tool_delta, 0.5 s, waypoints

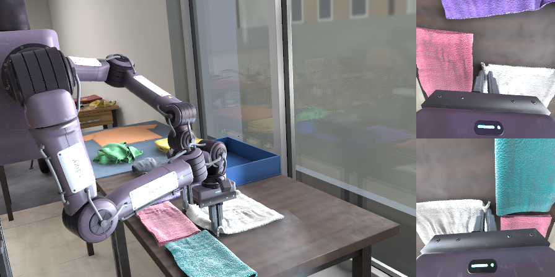R -18 518 1056, 0 100 0, -89 0 -45, 4. L -106 516 1221, 0 100 0, 89 0 45, 8. Base. Camera 544, -2 25 97, 100 8 0

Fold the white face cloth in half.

R500500500500500500496 L498501501500500500498 B500499500
